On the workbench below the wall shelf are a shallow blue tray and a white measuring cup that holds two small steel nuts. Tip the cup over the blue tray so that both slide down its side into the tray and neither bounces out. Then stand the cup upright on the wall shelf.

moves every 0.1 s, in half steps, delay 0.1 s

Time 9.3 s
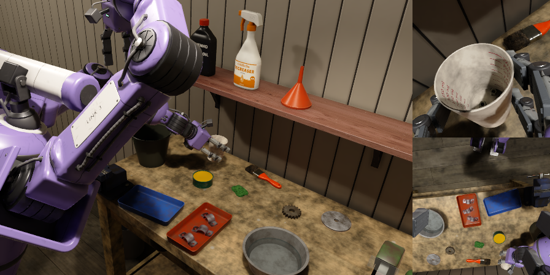C529 R455575464500600500448500586128e485544391 L517695580565566537539513409072e404616561

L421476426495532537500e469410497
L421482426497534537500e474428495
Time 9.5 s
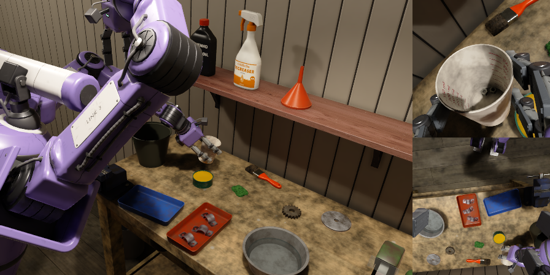C529 R455575464500600500448500586128e485544391 L508692572560575528525516405072e399607561

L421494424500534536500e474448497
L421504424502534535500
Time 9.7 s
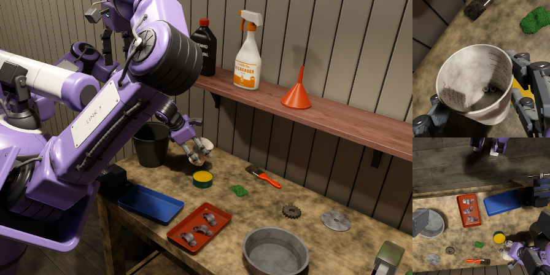C529 R455575464500600500448500586128e485544391 L502691566554581523514518403072e395598561

L419518425505536534500
L419526425507536534500
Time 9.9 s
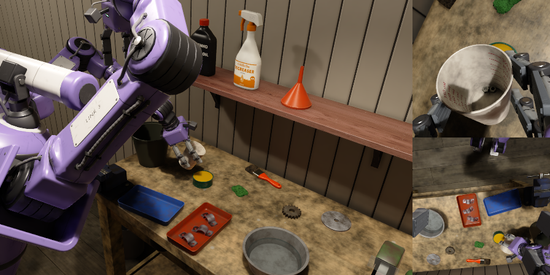C529 R455575464500600500448500586128e485544391 L493691558547587517500520402071e393594560

L422524429511536534500
L422518429514534533500e514482492
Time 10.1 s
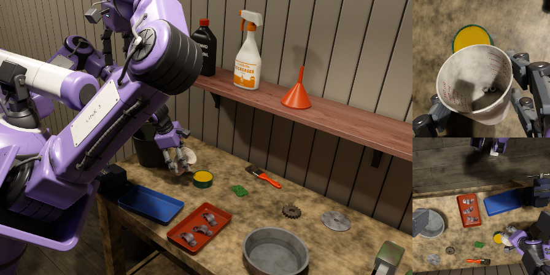C529 R455575464500600500448500586128e485544391 L482694548535592514480522405071e391593560

L426510430514532531500e519476490
L432502437515530529500
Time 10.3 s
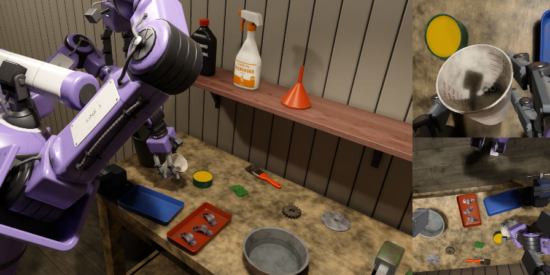C529 R455575464500600500448500586128e485544391 L473696540527595515465524409071e392591560

L442500449514524526500
L457496461512520519500
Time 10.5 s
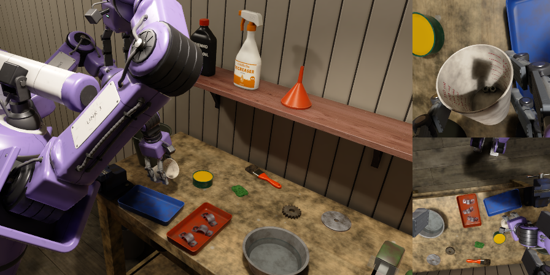C529 R455575464500600500448500586128e485545391 L466696534519596518453525415071e394589559

L467500473510514514500
L479500482507510511500
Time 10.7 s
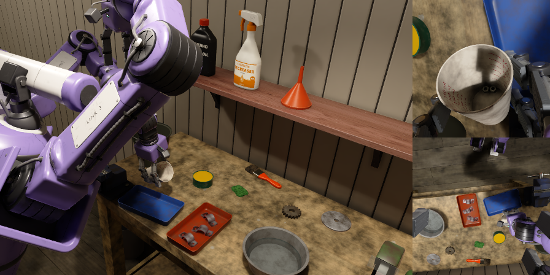C529 R455575464500600500448500586128e485544391 L462695530514597521446526420071e396588558

L491500490504504506500
hold
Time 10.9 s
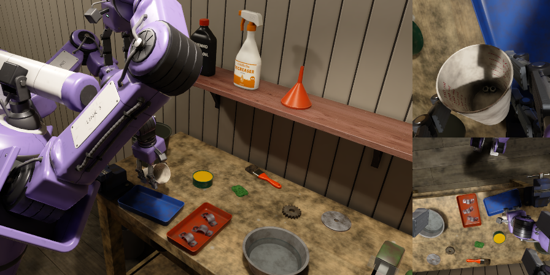C529 R455575464500600500448500586128e485544391 L460695528511597523443525422071e398587557

hold
hold
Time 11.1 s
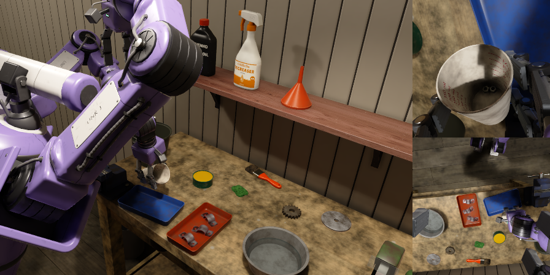C529 R455575464500600500448500586128e485544391 L460696528511596524443526422071e399587557

L494502498502502505500
L489506496507504509500
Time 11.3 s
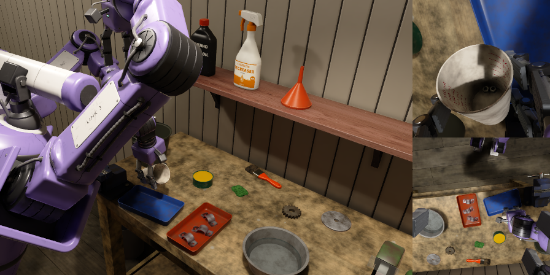C529 R455575464500600500448500586128e485544391 L460696528511597524443526422071e399587557

L482510491510506514500
L473512486512510519500
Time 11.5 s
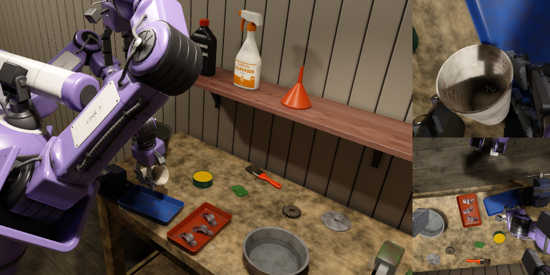C529 R455575464500600500448500586128e485544391 L458696528507596527440526424071e401587556

L466514483515512523500
L461516484519514524500e565500473
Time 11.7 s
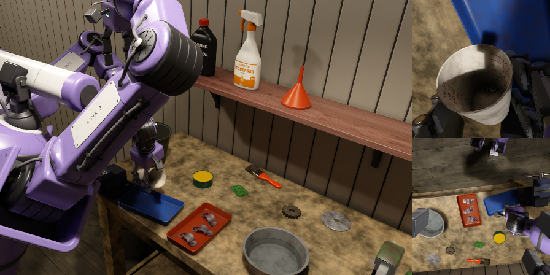C529 R455575464500600500448500586128e485544391 L455698526501595531435525428071e406587555

L463516484521512525500
L473514488523510525500
